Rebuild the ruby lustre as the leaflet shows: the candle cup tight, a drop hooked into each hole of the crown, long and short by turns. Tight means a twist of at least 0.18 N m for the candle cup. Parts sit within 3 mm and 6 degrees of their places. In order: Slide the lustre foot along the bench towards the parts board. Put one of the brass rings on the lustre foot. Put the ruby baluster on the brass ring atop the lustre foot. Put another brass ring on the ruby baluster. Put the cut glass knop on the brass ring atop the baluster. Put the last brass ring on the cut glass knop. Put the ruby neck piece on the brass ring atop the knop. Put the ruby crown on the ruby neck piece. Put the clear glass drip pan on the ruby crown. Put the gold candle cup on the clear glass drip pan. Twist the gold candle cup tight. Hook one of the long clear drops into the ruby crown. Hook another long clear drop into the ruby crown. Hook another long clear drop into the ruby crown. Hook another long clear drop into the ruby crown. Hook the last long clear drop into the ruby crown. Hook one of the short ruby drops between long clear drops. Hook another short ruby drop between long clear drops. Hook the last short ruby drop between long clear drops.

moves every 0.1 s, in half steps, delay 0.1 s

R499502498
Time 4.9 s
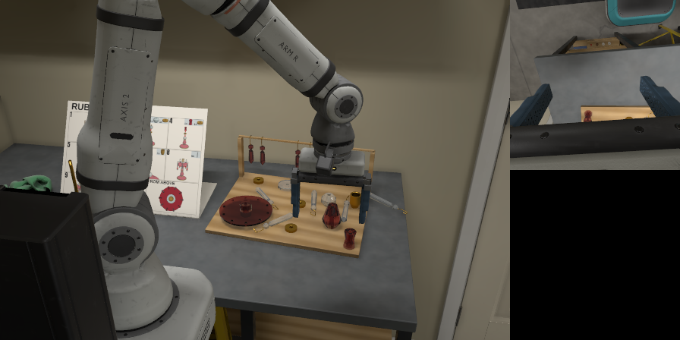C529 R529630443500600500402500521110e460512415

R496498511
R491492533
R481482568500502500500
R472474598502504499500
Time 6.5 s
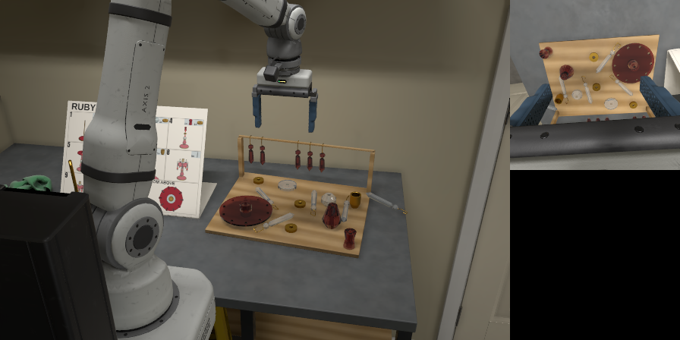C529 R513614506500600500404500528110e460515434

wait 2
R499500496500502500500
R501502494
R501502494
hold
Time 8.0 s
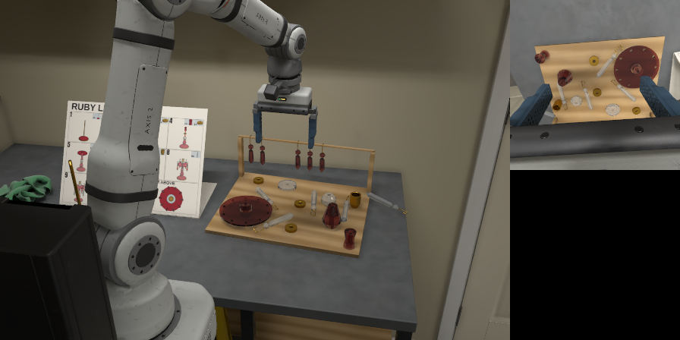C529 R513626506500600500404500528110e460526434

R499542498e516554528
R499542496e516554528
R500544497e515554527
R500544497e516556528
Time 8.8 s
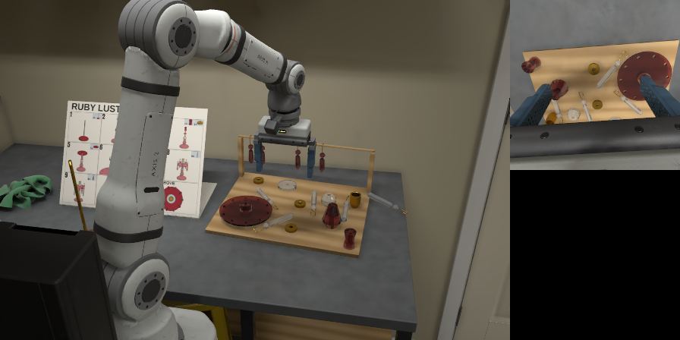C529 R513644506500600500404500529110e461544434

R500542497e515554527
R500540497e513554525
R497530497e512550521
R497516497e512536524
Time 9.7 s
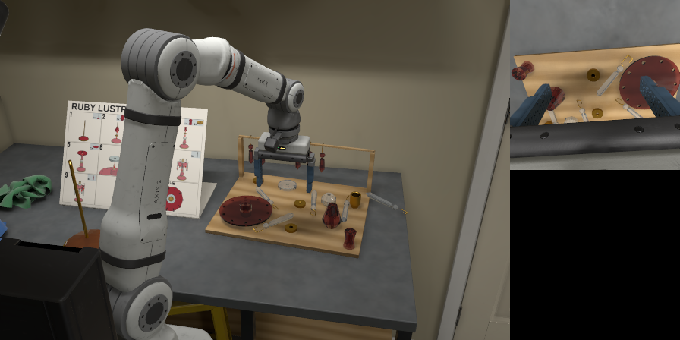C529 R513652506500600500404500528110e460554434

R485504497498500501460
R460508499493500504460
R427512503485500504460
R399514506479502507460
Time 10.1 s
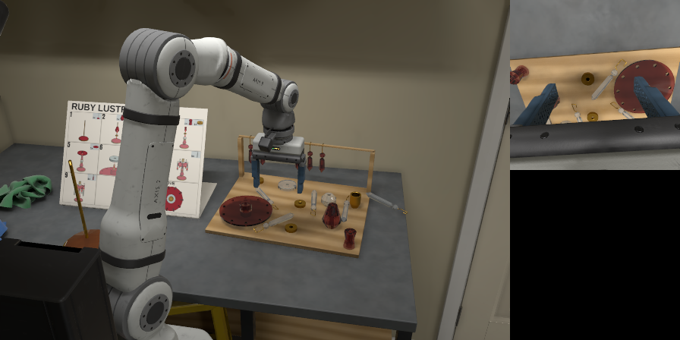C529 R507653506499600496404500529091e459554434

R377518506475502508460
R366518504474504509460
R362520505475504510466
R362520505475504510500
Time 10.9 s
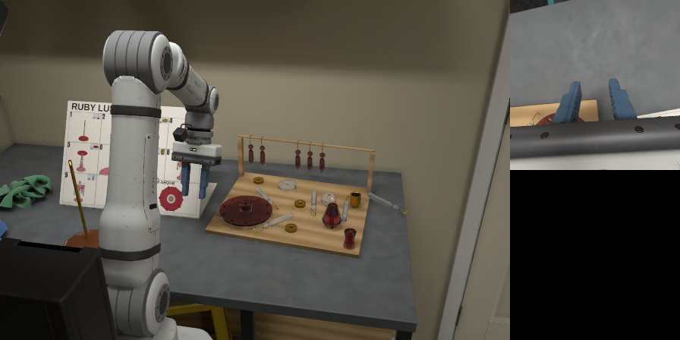C529 R454660509487591461405500532034e448556447

R360516507473504512500
R360518507473504512500
R361518508473504512500
R360516510473504512500
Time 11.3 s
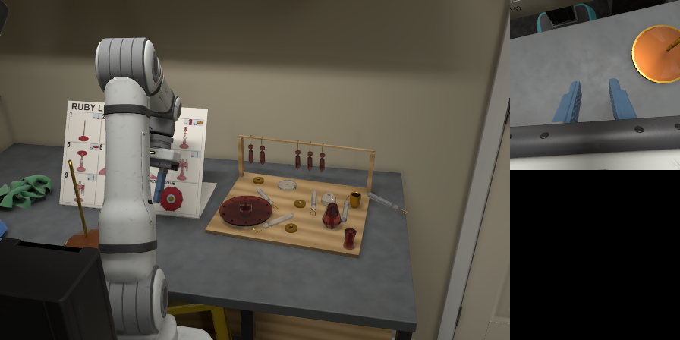C529 R422663511480580443406501534034e438564462

R364516509473504512500
R374514508476504512500
R399512506481504511500
R427508503486502509500
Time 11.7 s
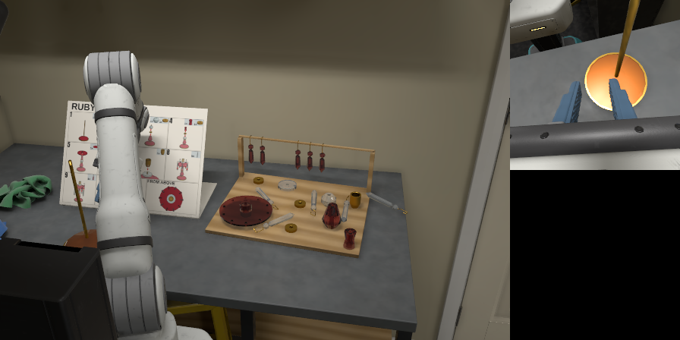C529 R397666513474567431407501536034e428573473

R457506502492502506500
hold
hold
hold
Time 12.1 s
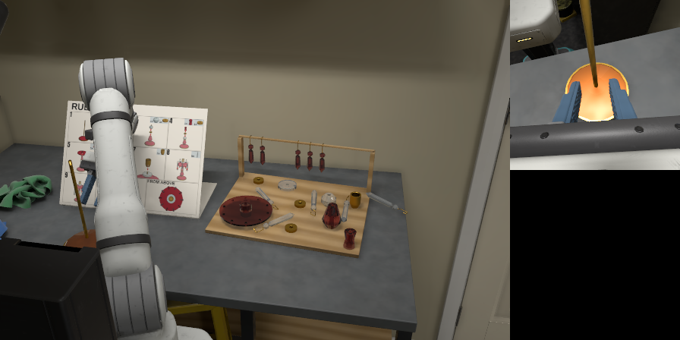C529 R392666514472564429407500537034e425576476

R499504496
R496512485
R491520474
R488526466
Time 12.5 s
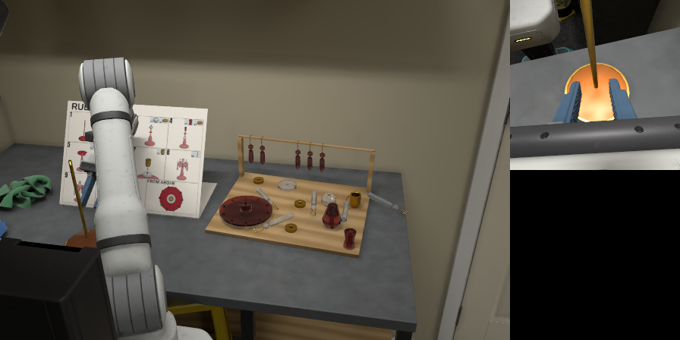C529 R391668511471564429407499537034e425575475

R486528465
R488528466
R489524471
R491522476
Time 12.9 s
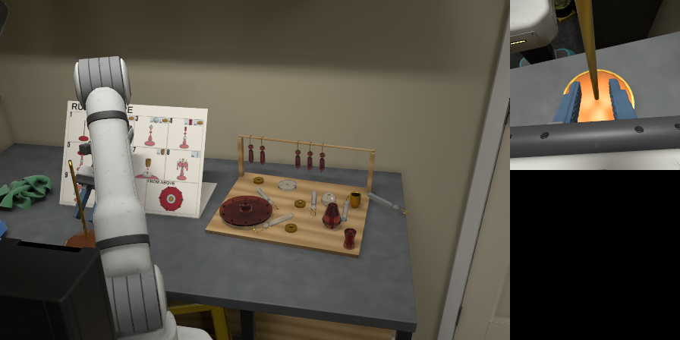C529 R389674505471564429407499537034e423574474

R493518479
R496512485
hold
hold
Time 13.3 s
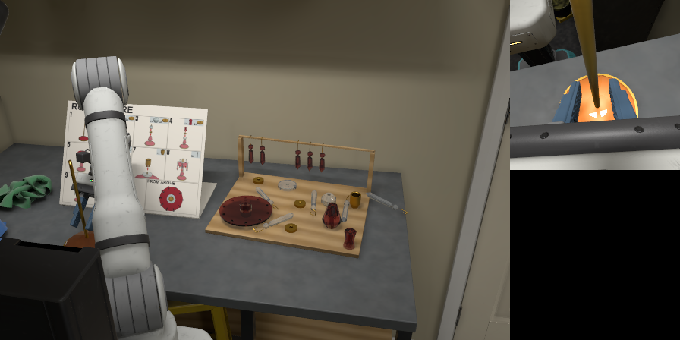C529 R388676502471564429407499537034e423574473

R500500497500500500466
hold
hold
R499502498
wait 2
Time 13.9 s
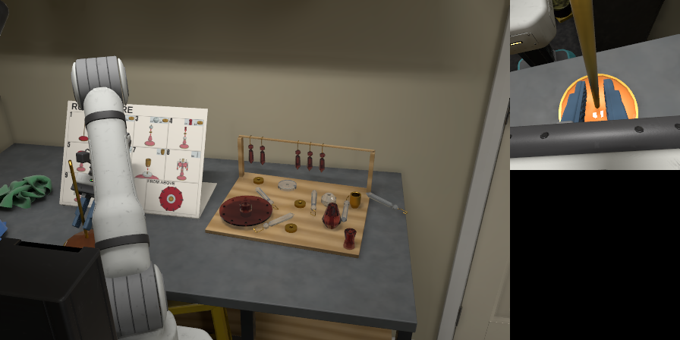C529 R388676502471564429407499537012e423574474

hold
hold
hold
R500500497501500502500
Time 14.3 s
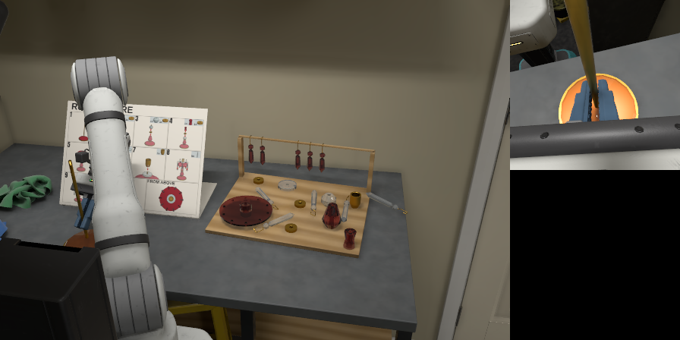C529 R388676502472564429407501537008e422575474

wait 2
R500492497
R502486496
R513480494
R529478491
R545484489500498500500
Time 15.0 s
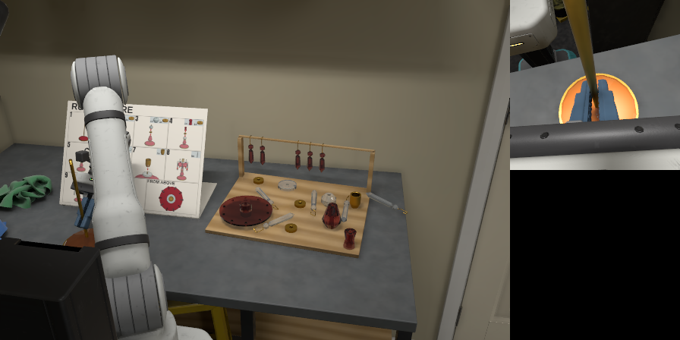C529 R389675502472565429407500537008e423573472

R554484487
R560488484
R561490483498498501500
R561496483
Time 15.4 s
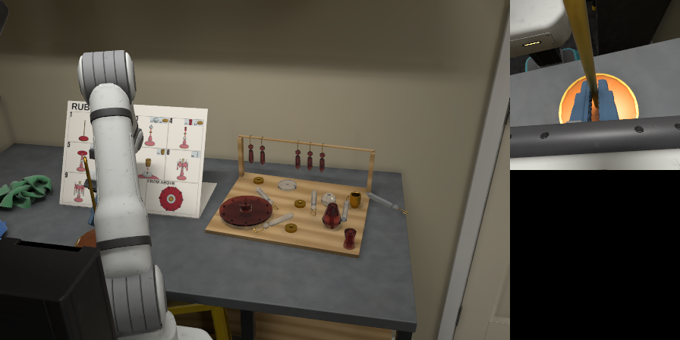C529 R401673499472565429407500536008e430570469

R560496484500498500500
R560494484500496500500
R558494483
R558496483
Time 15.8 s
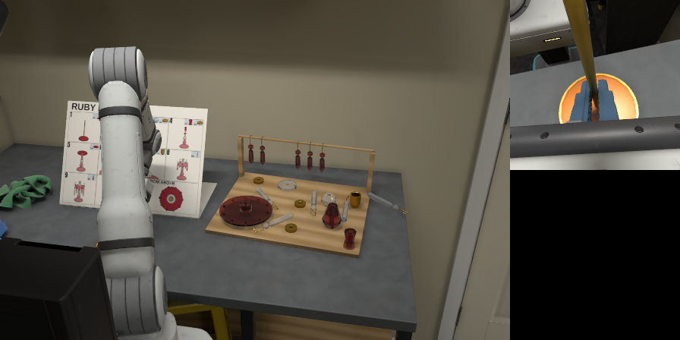C529 R413673496474564428406500534008e435568468

R560496481500498500500
R561494483
R560494484500498500500
R560494484500498500500
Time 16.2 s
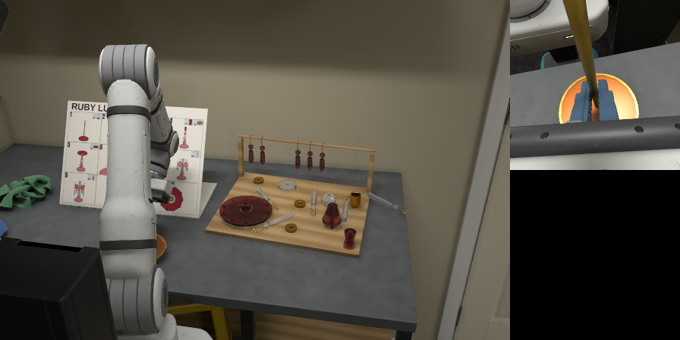C529 R426673493474565428406500533008e441566466

R558494483
R558496483500498500500
R560496484500496500500
R560494484
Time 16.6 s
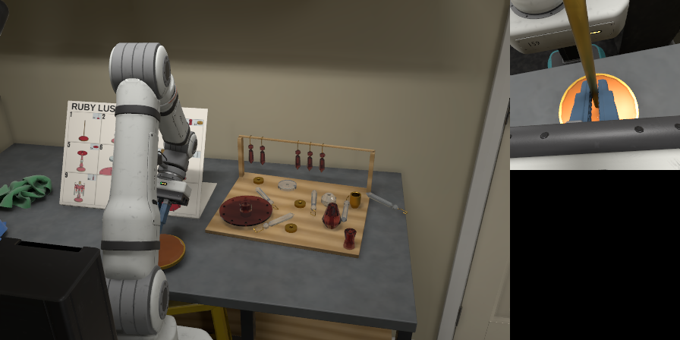C529 R438673490476565428405500532008e446565464

R560494484
R558494483498498501500
R560496481
R560496481
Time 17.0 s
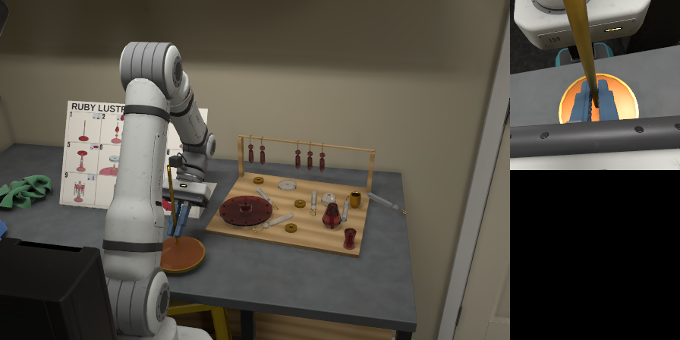C529 R450673487477564427405500530008e452565463

R560496484500498500500
R560494484500496500500
R560494484
R560494484
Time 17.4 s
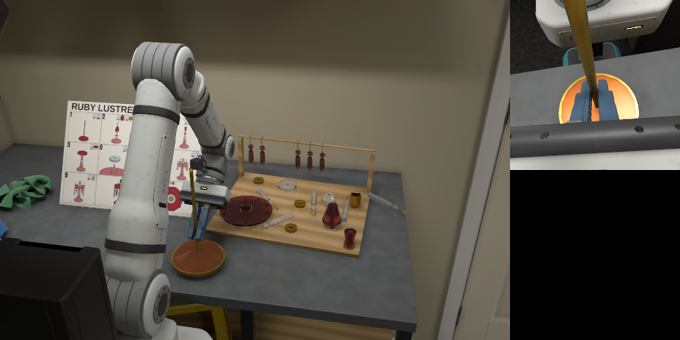C529 R463673484478564427404499529008e457565461

R560496484500498500500
R558496483
R558494483500498500500
R558494483500498500500
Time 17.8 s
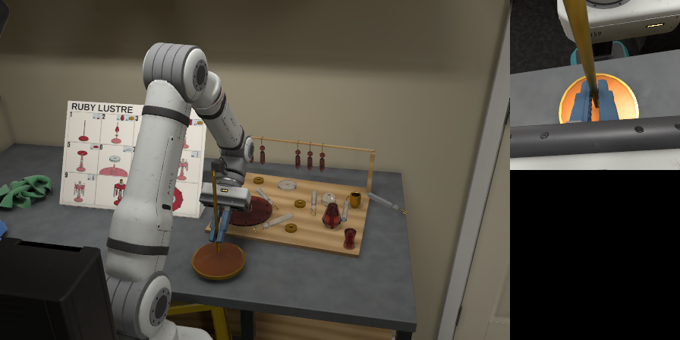C529 R475673481478565427404499528008e463566460

R560496484
R560496484500496500500
R560494484
R558494483
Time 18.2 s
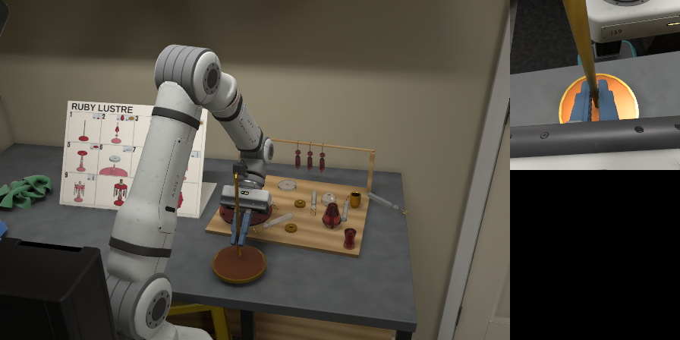C529 R486673478479565427404499526008e467566459

R560494484499498498500
R558496486
R558496486500498500500
R558494483
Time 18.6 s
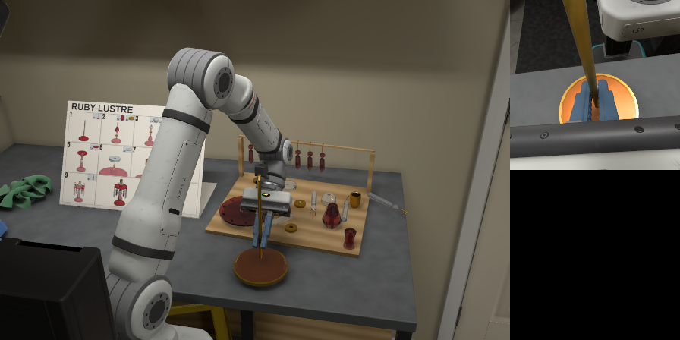C529 R500673475481564426403500525008e474568458

R558494483500498500500
R558494483500496500500
R560494484
R560494484
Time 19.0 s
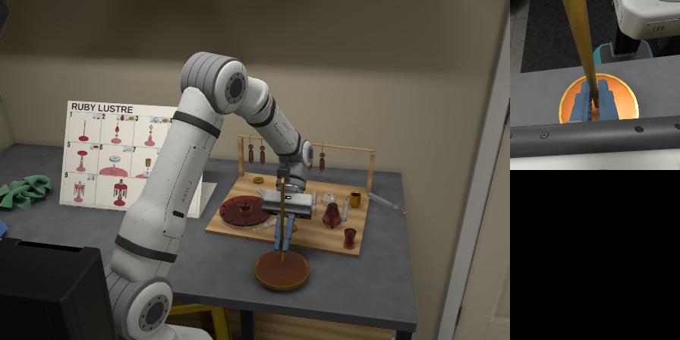C529 R512673472482565426403499523008e480570457

R558494483497498500500
R558496483
R557496484500496500500
R558496483
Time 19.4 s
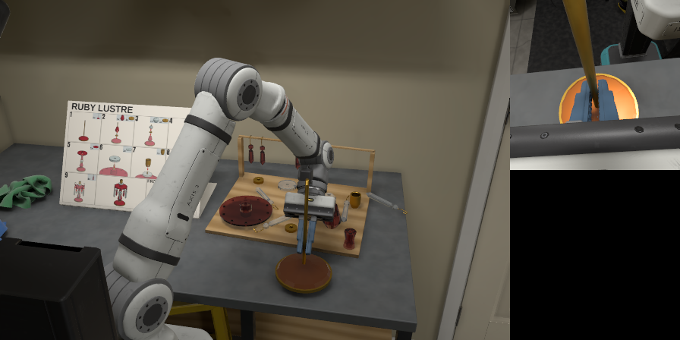C529 R523673469482564425403500523008e485572457

R558494483
R560494484500498500500
R557494484
R550494485
